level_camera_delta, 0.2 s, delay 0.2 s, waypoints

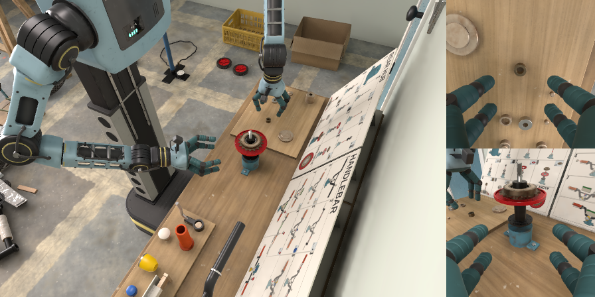R -84 811 594, 96 21 18, 18 0 -98, 70, tips 19 -43 131, 19 43 131, -19 43 131, -19 -43 131. L 114 839 811, 0 100 0, -91 0 42, 57, tips 19 37 131, 19 -37 131, -19 -37 131, -19 37 131. Base. Camera 905, -5 80 60, 100 7 0

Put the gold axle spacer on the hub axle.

R450424478502479496499t500500500i500501500m500501500r500500500 L501501499500499500501t499501501i500500500m500499500r500501500 B500499500
